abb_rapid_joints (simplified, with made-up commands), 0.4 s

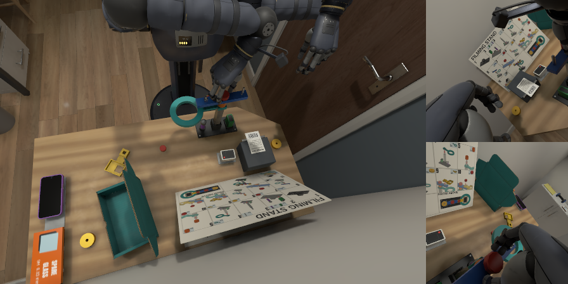R joints 129 -5 -99 92 112 -110 150, 406 50 253, 0 2 -100, 46 -89 -2, 41, tips 15 18 125, 24 74 126, 6 74 125, -10 41 57, -22 40 52. L joints 118 79 -70 123 105 -94 29, 381 300 332, 0 0 -100, -94 34 0, 43, tips 14 -18 124, 24 -76 126, 6 -76 125, -10 -40 66, -22 -39 59. Torso joints 575. Base. Camera 750 -140 784, -33 20 -92, 24 96 12
T_ROB_R: MoveAbsJ [129.3,-5.1,-99.4,91.8,112.0,-109.7,150.5], v10, fine, tool0;
T_ROB_R: g_MoveTo 41.0;
T_ROB_R: Set_thumb [14.8,18.2,124.5];
T_ROB_R: Set_index [23.9,74.5,125.7];
T_ROB_R: Set_middle [6.2,74.1,125.1];
T_ROB_R: Set_ring [-10.0,41.4,57.5];
T_ROB_R: Set_little [-21.8,40.5,52.2];
T_ROB_L: MoveAbsJ [118.4,79.2,-69.6,123.0,104.6,-93.8,29.2], v10, fine, tool0;
T_ROB_L: g_MoveTo 42.8;
T_ROB_L: Set_thumb [14.4,-18.0,124.1];
T_ROB_L: Set_index [23.9,-75.8,125.8];
T_ROB_L: Set_middle [6.0,-75.7,125.4];
T_ROB_L: Set_ring [-10.2,-40.3,65.7];
T_ROB_L: Set_little [-21.9,-39.1,59.2];
Set_torso [574.9];
Set_base [0.0,0.0,0.0];

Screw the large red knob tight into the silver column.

T_ROB_R: MoveAbsJ [128.3,8.5,-94.3,112.0,91.9,-91.4,113.5], v300, fine, tool0;
T_ROB_R: g_MoveTo 42.2;
T_ROB_R: Set_index [23.9,75.3,125.6];
T_ROB_R: Set_middle [6.2,74.8,125.1];
T_ROB_R: Set_ring [-10.0,40.3,63.0];
T_ROB_R: Set_little [-20.7,39.0,58.2];
T_ROB_L: MoveAbsJ [118.4,79.2,-69.7,123.1,104.6,-93.7,29.3], v10, fine, tool0;
T_ROB_L: g_MoveTo 42.9;
T_ROB_L: Set_thumb [14.5,-18.1,124.1];
T_ROB_L: Set_index [23.9,-75.9,125.8];
T_ROB_L: Set_middle [5.9,-75.8,125.3];
T_ROB_L: Set_ring [-10.3,-40.4,65.7];
T_ROB_L: Set_little [-21.6,-39.1,59.2];
